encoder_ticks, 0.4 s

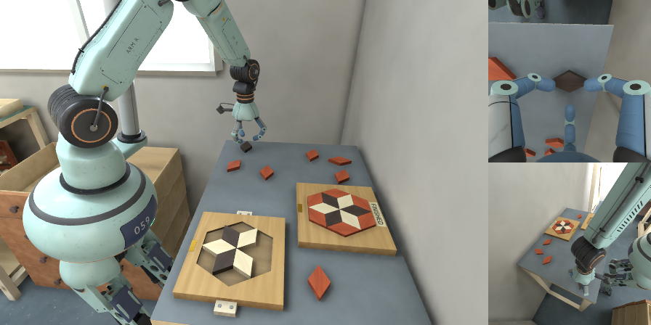R joints -60 33 107 -12 37 -3, 223 421 35, 0 -1 -100, 31 95 -1, 48, tips 0 -32 132, 28 16 132, -27 16 133. Torso joints 274. Base. Camera 522 -455 509, -28 80 -53, 95 32 -2
1366,2427,3262,1913,2468,2019,48,0,-32,132,28,16,132,-27,16,133,274,0,0,2048

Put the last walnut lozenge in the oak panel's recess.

1369,2457,3269,1902,2431,2024,48,0,-32,132,28,16,132,-27,17,133,274,0,0,2048
